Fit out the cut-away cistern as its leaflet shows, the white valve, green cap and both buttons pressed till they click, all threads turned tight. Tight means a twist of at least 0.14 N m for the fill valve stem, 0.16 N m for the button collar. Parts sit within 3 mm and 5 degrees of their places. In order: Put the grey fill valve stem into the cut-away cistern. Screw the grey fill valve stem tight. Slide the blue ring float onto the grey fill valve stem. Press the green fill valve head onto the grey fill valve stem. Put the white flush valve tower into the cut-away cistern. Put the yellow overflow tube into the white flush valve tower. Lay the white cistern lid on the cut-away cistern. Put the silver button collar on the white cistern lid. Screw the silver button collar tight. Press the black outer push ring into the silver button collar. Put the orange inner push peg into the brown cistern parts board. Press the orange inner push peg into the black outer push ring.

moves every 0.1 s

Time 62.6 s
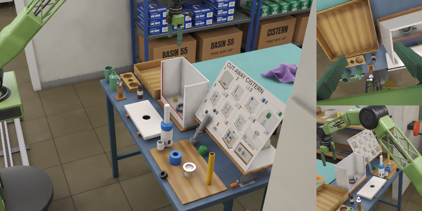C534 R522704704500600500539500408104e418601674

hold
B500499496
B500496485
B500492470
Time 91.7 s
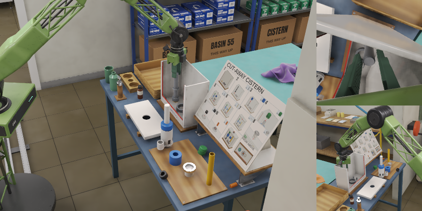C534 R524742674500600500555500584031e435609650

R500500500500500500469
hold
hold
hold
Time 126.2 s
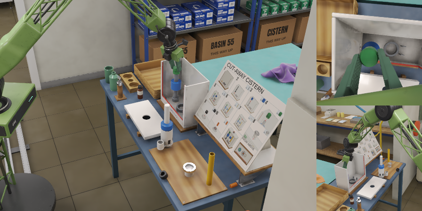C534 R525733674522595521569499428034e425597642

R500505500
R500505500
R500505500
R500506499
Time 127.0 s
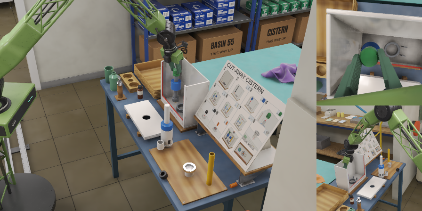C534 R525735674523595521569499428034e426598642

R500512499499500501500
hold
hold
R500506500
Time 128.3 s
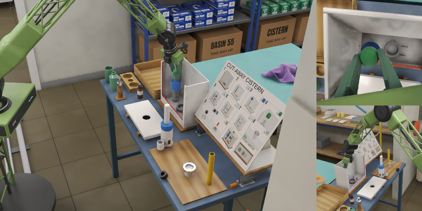C534 R525736674522595521569499428034e427599642

hold
hold
hold
hold
hold
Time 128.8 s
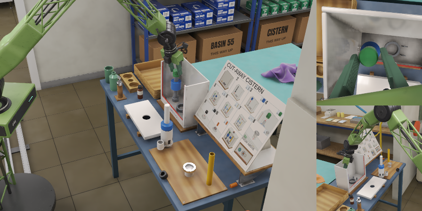C534 R525737674522595520569499428044e427599642

R500488500
R499475497
R497471484500503501500
R497475469499506503504
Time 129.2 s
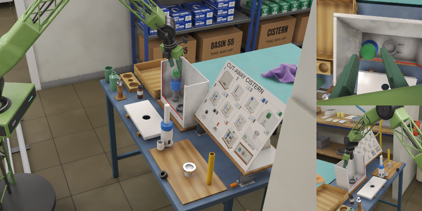C534 R524728671522595520568500427044e423595640

R495478454499511505500
R492480444499516507500
R492483440499518508500
R493486439498518508500
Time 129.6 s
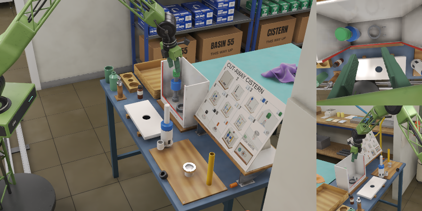C534 R521719648517597515550504414048e418589628

R492488439497518508500
R492489438497519508500
R492491438497519507500
R491493437496519506500
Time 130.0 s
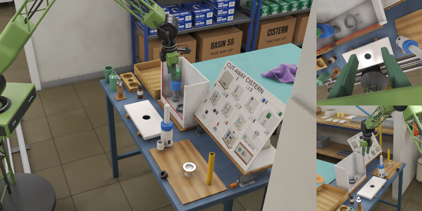C534 R516714621509599508523506403048e415586616

R491494437496519506500
R492496439496518506500
R493503445496514505500
R493509454497510503500
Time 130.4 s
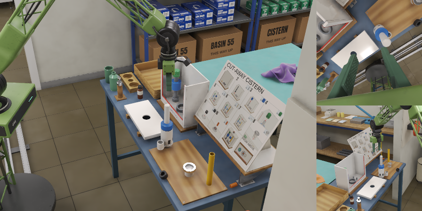C534 R512713595502600501497501400048e415586604

R495514470498506502500
R498516485
R500512496
hold
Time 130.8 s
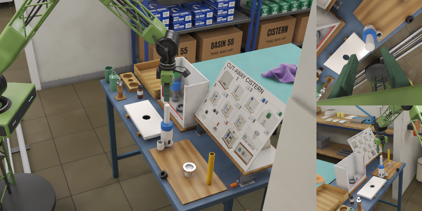C534 R511719586500600500492500400048e417588600

hold
hold
R500512499
R501524499500501500500
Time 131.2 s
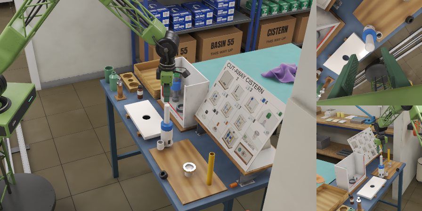C534 R510720586500600500492500400048e418589599

R501531499
R500530500
R500525500
R500521500
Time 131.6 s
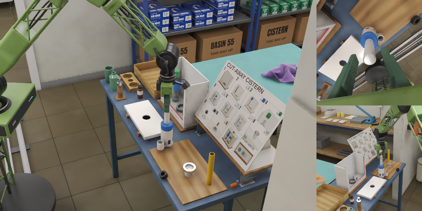C534 R511733586500600500491500400048e424594599

R500512500
R500504500
hold
R500500500500500500460
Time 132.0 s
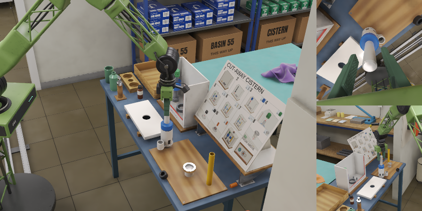C534 R511736586500600500491500400048e425596598

R500500500500500500460
R500499500500500500460
R500499500500500500465
hold
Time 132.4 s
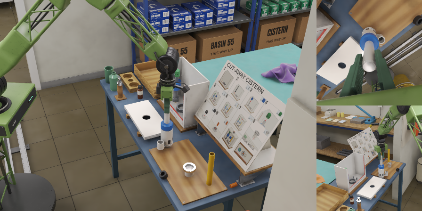C534 R511736586500600500491500400023e425596598

hold
hold
hold
R500488501
R499476505500499500500
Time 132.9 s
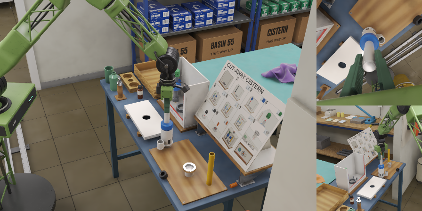C534 R511735586500600500491500400023e424595599

R497470518500493500500
R497472534500487500500
R500476547500481500500
R503481554500476500500
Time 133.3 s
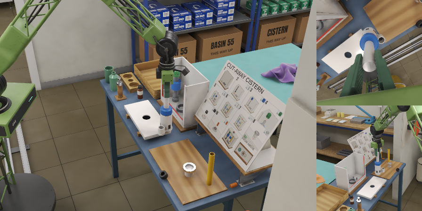C534 R510722600500600500510500400023e419589607

R508488558500474500500
R513491558500474500500
R516494557500474500500
R521497556500474500500
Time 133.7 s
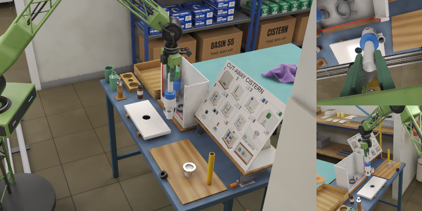C534 R516718625500600499548499412023e420590621

R524500555501474500500
R526504552501475500500
R525509545500480500500
R523513536500485500500
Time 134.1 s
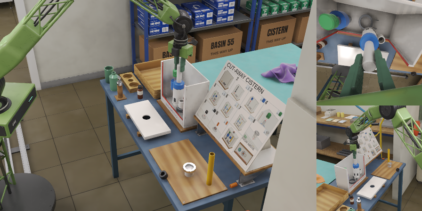C534 R527720647499600499576500435023e428599633

R516516523500492499500
R509516512
R503509505501500500500
hold
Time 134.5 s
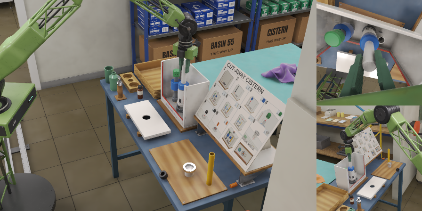C534 R532726654500600499581500441023e434605637

R500500499500500500500
hold
hold
R500501499
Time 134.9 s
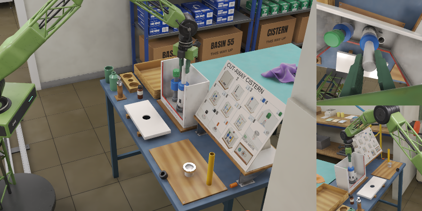C534 R532726654500600500581500441023e434605637

R500504499
R500506500
R500505500
R500504500
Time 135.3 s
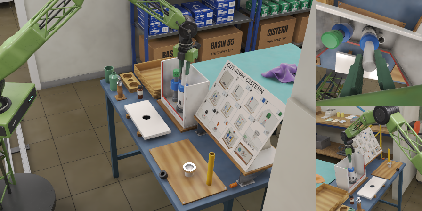C534 R532728654500600500581500441023e435606637

R500505500
R500505500
R500505500
R500504500
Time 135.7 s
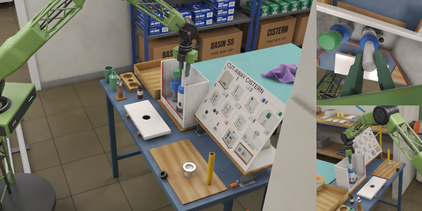C534 R532731654500600500581500441023e435607637

R500504500
R500505500
R500505500
R500507500
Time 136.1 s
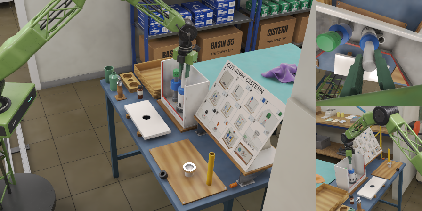C534 R532732654500600500581500441023e436608637

R500510500
R500512500
R500514500
hold
R500513500500500500500
R500512500
R500509500
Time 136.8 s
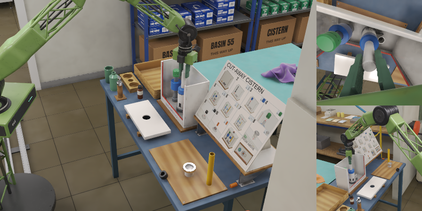C534 R532732654500600500581500441023e436608637

R500507499
R500505499
R500502500
R500500500
R500499500
R500498499
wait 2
R500499500
R500500500500500500510
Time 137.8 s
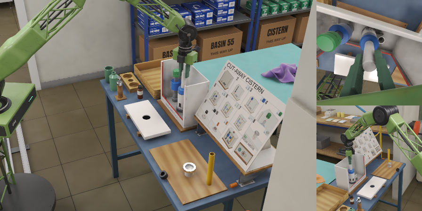C534 R532732654500600500581500441023e436608637

hold
hold
hold
R500501500
hold
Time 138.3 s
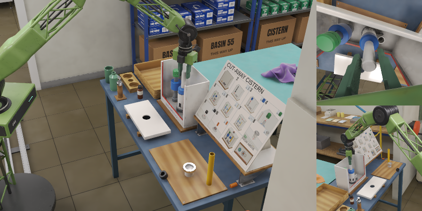C534 R532732654500600500581500441033e436608637

hold
hold
R500488500
R500474499
R500464495500501499500
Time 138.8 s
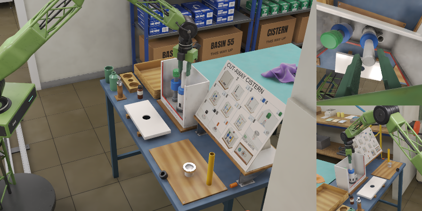C534 R532727654500600500581500441033e434605637

R502463487500503500513
R506468471500508500500
R509476456500513500500
R510486446500516501500
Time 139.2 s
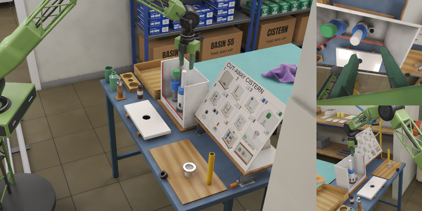C534 R534713642501600500573499432046e430600630

R510493443500517500500
R511497441500517500500
R511500441500517500500
R511504441500518500500
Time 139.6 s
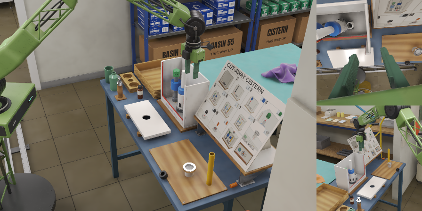C534 R538711616500600500553500415046e432602615

R511505441500518500500
R511506441499517500500
R511508442499517500500
R510508442500517500500
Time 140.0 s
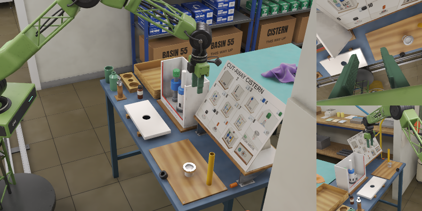C534 R543713590500600500528500404046e436607601

R511510441500517500500
R511511442500518500500
R511512443499518499500
R511513442499517499500
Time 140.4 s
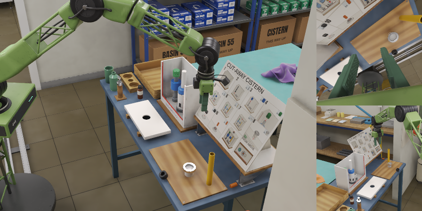C534 R546717567500600500505500400046e441615586

R510514443500517500500
R510517443500517500500
R510518445499517500500
R509520452499514500500
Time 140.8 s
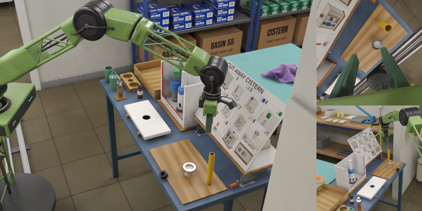C534 R551725538500600500475500403046e446627572

R508521461500509499500
R505519474500505499500
R503517485
R502510495
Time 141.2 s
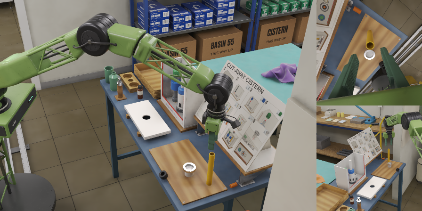C534 R553733526500600500466500406046e449636564

hold
hold
hold
R500511500
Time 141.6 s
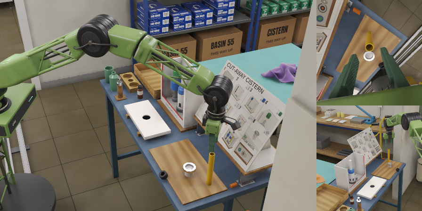C534 R553734526500600500466500406046e449637563

R500520500
R500526500
R500525500
R500522500
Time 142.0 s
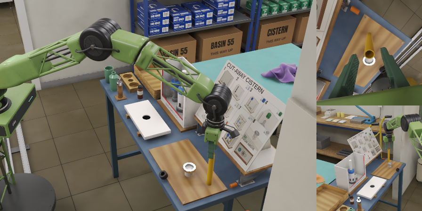C534 R553744526500600500466500406046e451641563

R500518500
R499509500
R500503500
hold
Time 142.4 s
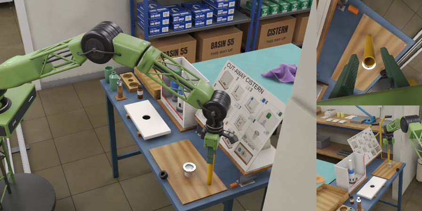C534 R553749526500600500466500406046e452643562

R500500500500500500460
R500499500500500500460
R500499499500500500460
R500500500500500500462
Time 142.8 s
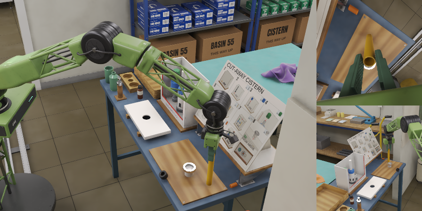C534 R553749525500600500466500406025e452643562

R500500500
hold
hold
hold
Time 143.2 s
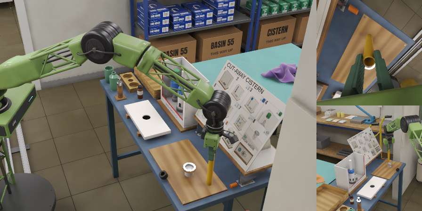C534 R553749525500600500466500406021e452643562

R500487500
R499472501
R494463504
R487463509
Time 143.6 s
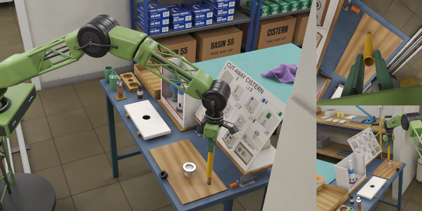C534 R551737527500600500466500406021e449637563

R474466521500501501500
R462471532500502501500
R457477540
R456482543500501500500
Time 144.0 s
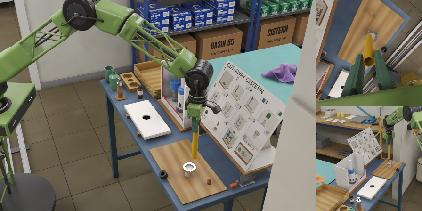C534 R537726539500600499465500406021e437615572

R457487546501502501500
R460489549501502501500
R464492551500502501500
R466492555
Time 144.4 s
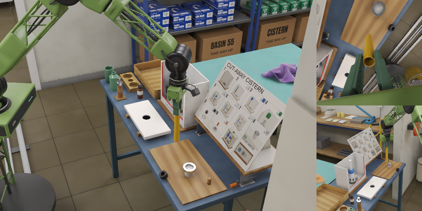C534 R518721564500600499462499408021e425598585

R471494557501501500500
R476495559501502500500
R483497561500502501500
R490499564500502501500
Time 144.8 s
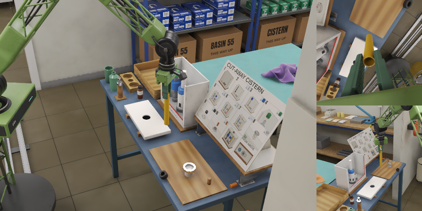C534 R510719591500600499459499409021e417588600

R498501564
R506501563501501500500
R516503561501502500500
R524505559
